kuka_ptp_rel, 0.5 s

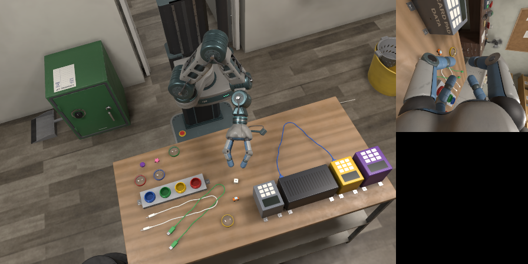R joints 36 -102 28 135 64 6 119, 578 18 940, 82 -35 -45, 2 -77 64, 46, tips 0 -33 158, 33 0 158, 0 33 157, -33 0 158. Torso joints 554. Base. Camera 1169 -155 2186, -53 4 -84, 26 96 -12

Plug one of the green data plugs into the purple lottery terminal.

PTP_REL {A1 5.34, A2 16.54, A3 -0.33, A4 -7.56, A5 -6.46, A6 0.69, A7 -8.90}
GRIP(46.4)
